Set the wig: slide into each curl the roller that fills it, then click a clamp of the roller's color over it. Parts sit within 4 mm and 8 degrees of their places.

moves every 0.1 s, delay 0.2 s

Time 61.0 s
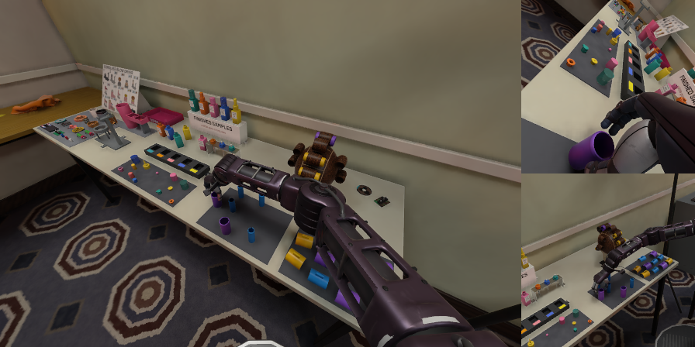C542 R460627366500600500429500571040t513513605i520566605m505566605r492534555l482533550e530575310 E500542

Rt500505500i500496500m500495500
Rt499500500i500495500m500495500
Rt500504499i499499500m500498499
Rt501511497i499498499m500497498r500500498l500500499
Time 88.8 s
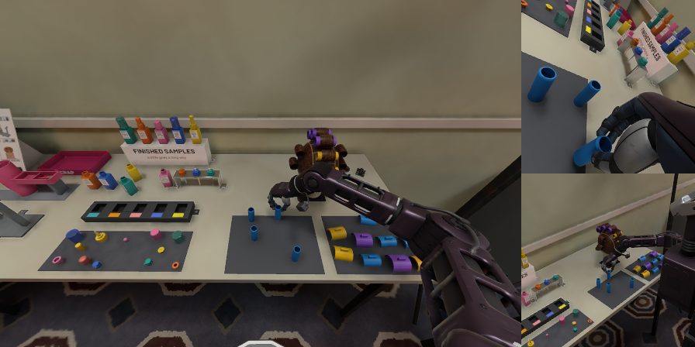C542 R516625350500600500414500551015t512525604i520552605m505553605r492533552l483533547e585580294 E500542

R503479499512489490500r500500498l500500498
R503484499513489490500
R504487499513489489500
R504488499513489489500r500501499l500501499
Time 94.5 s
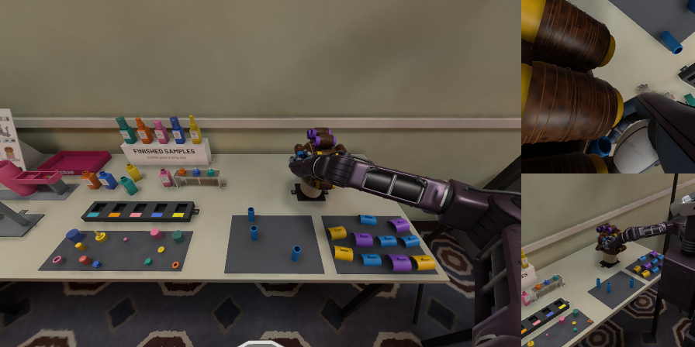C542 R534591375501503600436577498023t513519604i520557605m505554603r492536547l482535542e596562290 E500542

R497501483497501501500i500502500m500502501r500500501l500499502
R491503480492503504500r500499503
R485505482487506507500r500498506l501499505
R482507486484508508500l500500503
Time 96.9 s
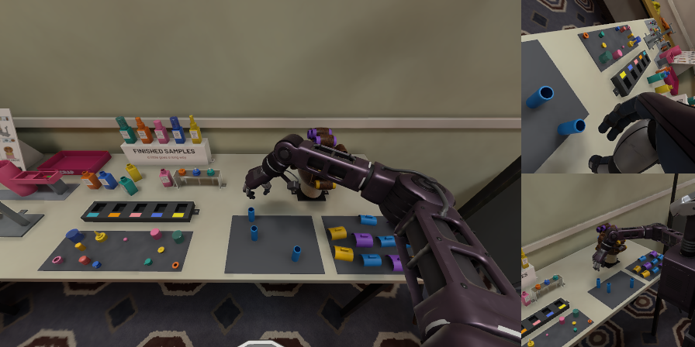C542 R499612352508597521401510492026t513520604i520559605m505559605r492534555l482533550e571567306 E500542

R488518494487506506500e490512501
R492516496493504503500
R496512498
R499506499500500500500
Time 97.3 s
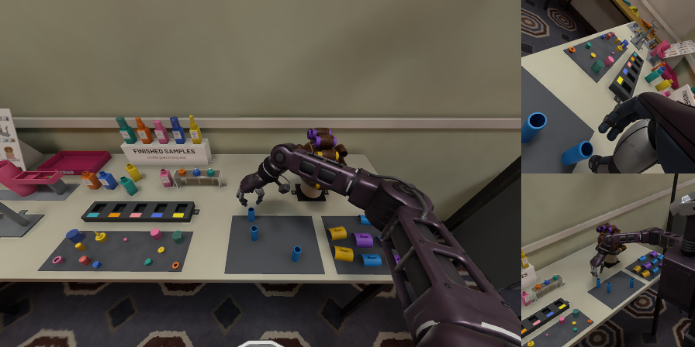C542 R493619349500600500400500500026t513520604i520559605m505559605r492534555l482533550e565573307 E500542

hold
hold
hold
R499507499t500498500i499502500m500502500
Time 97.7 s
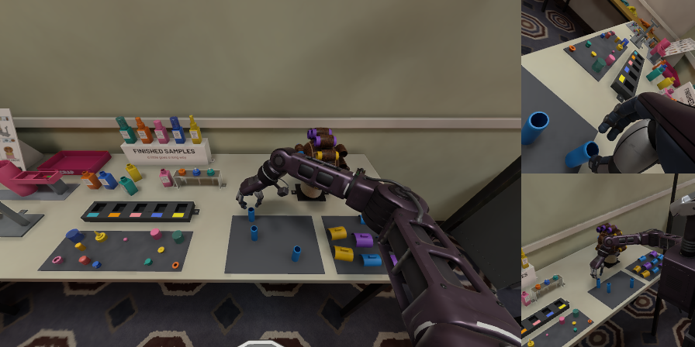C542 R493621349500600499400500500026t513520604i520559605m505559605r492534555l482533550e565574307 E500542

R499514498501500500500
R499515498t500498500
R499512499i500501500
R499507499
hold
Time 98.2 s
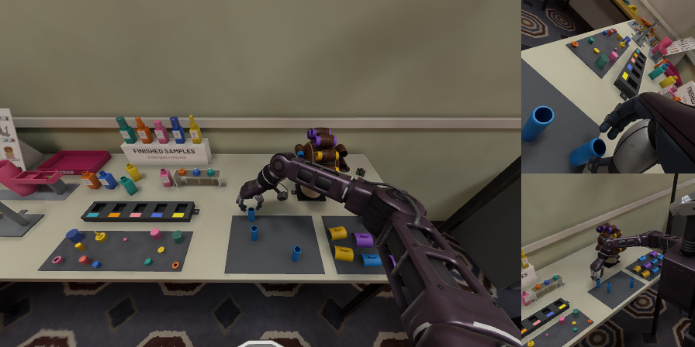C542 R493625349500600500400500500029t513518604i520560605m505560605r492534555l482533550e565576306 E500542

hold
Rt500505500i500495500m500495500
hold
Ri500495500m500495500
Rt500504500i500494500m500495500
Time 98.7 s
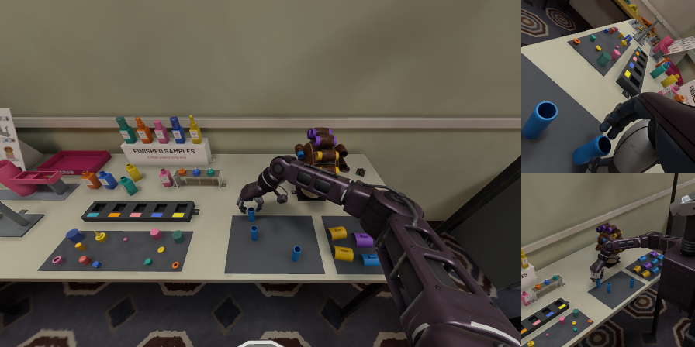C542 R493627349500600500400500500028t513519604i520560605m505559605r492534555l482533550e564577306 E500542

Ri500495500m500495500
Rt500499500i500494500m500495500
Rt500503499i500498499m500499499
Rt501510497i499497498m500497498r500500499l500500499
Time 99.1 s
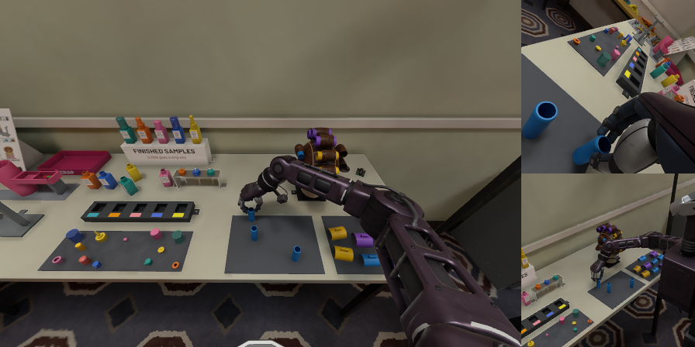C542 R493627349500600500400500500017t513523605i520553606m505553606r492534555l482533550e564577306 E500542

Rt502517495i499496498m500496497r500500497l500500498
Ri499494498m500494497
R499498499i499493498l501500498
R499490499i499492498r500500498l501500498
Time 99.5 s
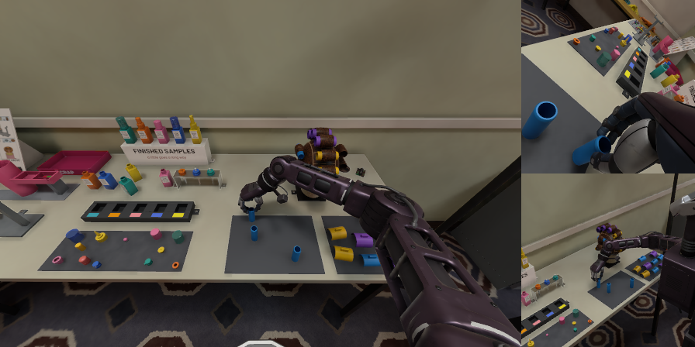C542 R493627349500600500400500500015t513525604i520553605m505553605r492534553l482533548e564577306 E500542

R501481499501501500500r500500498
R513479498506503502500r500500498l500500498
R527482497511506505500
R537489495514507507500r499500498l500500498
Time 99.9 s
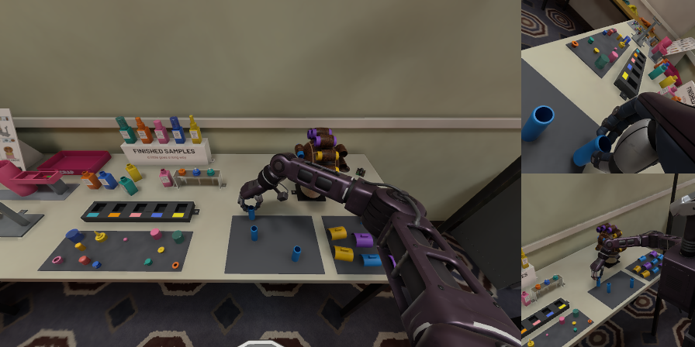C542 R494622349499600502400499501015t513525604i520552605m505553605r492534551l483533546e569575305 E500542

R539495494515508508500e549501470
R538498493516508508500e546501466
R537500492515509507500r500501499l500501499
R538500492516509506500
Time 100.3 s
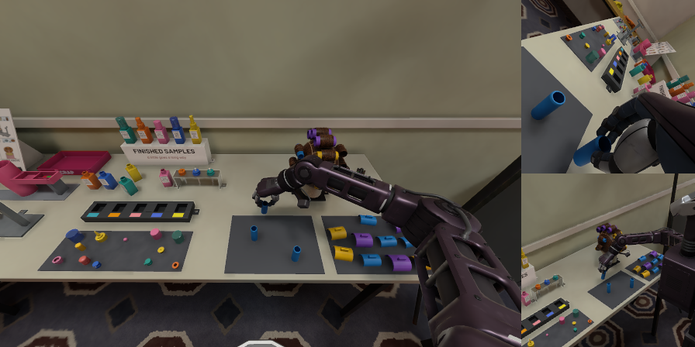C542 R507618348492598520401490509015t513525604i520552605m505553605r492534549l482533544e584575297 E500542

R537500492516509506500
R538500491516509507500
R538500491516508507500r500501499l500501499
R539498492516508506500
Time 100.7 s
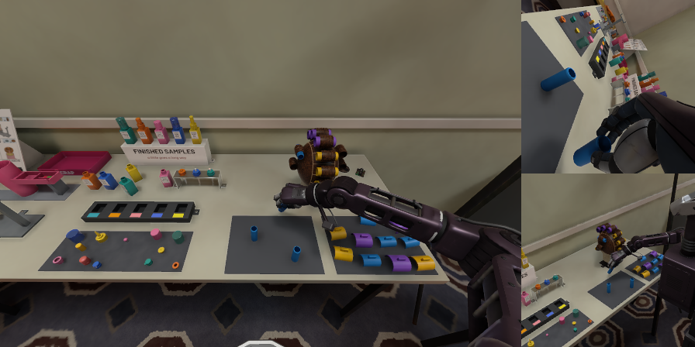C542 R522618346487589543404477518015t513525604i520552605m505553605r492534548l482534544e600576281 E500542

R540497493516509506500
R540496493516508506500
R541495494516507507500
R541493496516507507500
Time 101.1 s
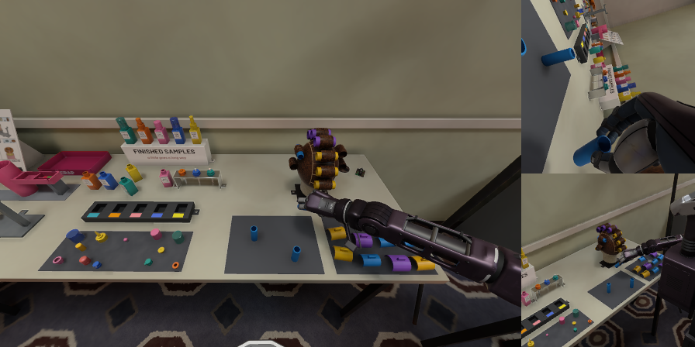C542 R539617343485576564410463523015t513525604i520552605m505553605r492535547l482535543e610575264 E500542

R539492498517507506500
R536489500517508506500
R532486503517508507500
R527483506517508507500
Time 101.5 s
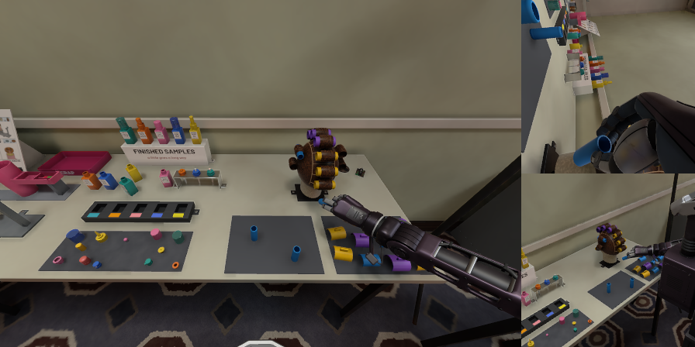C542 R556614342486557581416450521015t513525604i520552605m505553605r492535547l482535543e614574250 E500542

R522481509517507507500
R515478511517507507500
R509476513516507507500
R503475516516507507500
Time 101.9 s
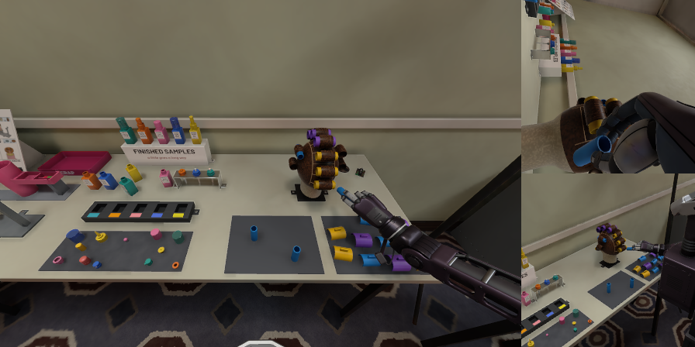C542 R569605345491532594425436515015t513525604i520552605m505553605r492535547l482535543e614576246 E500542

R498476520517506507500
R493480522515505506500
R490484522512503505500
R492491517507502503500
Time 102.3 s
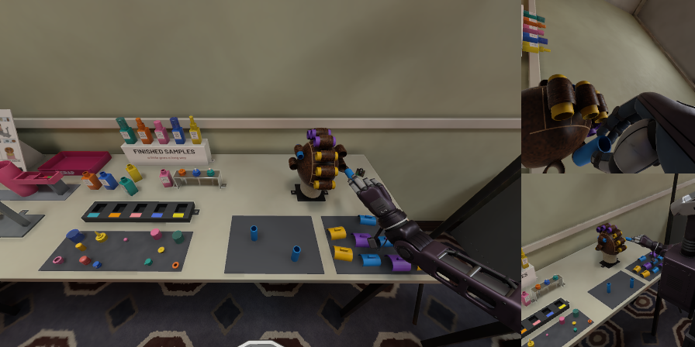C542 R571594353498508600433426505015t513525604i520552605m505553605r492535547l482535543e610586251 E500542

R496497511
R498499505
hold
hold
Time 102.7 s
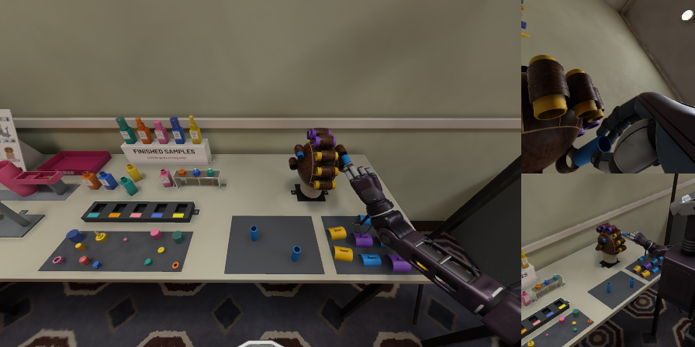C542 R569591359501500600436423500015t513525604i520552605m505553605r492535547l482535543e607591254 E500542

hold
hold
hold
R500501500
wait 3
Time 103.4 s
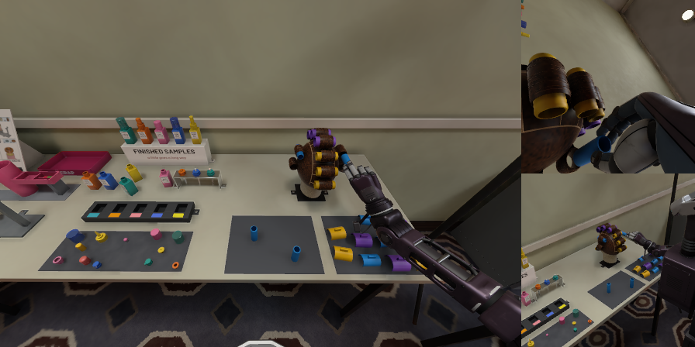C542 R569591359501500600436423500015t513525604i520552605m505553605r492535547l482535543e606591255 E500542

R499500502500498499500
R499500506500496499500
R499500510
R499500512
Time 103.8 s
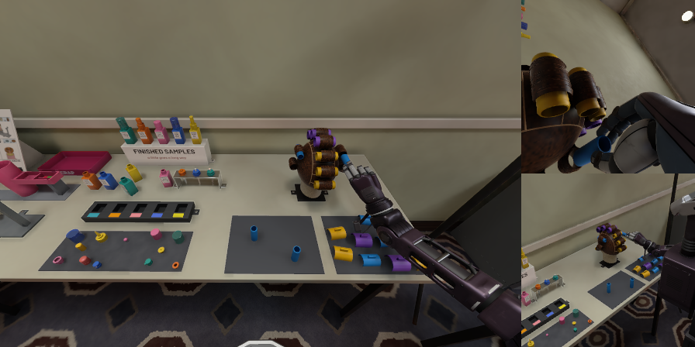C542 R569591360499500600435424499015t513525604i520552605m505553605r492535547l482535543e606591255 E500542

R499499516
R499499519t502513496i498492497m500494498r500501500
R499499521
R499499520
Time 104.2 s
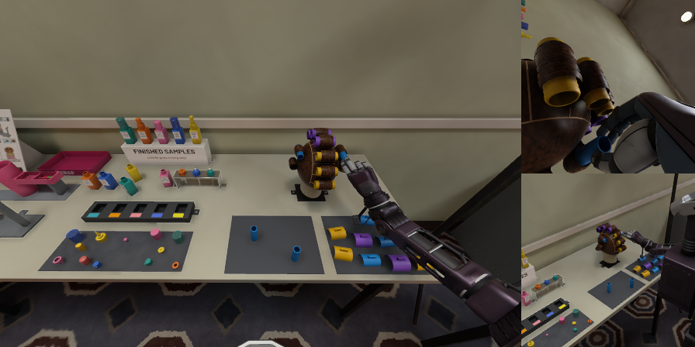C542 R569591367497500600435424498015t513525604i520552605m505553605r492535547l482535543e604592262 E500542

R499500516
R499500512
R499499506
hold
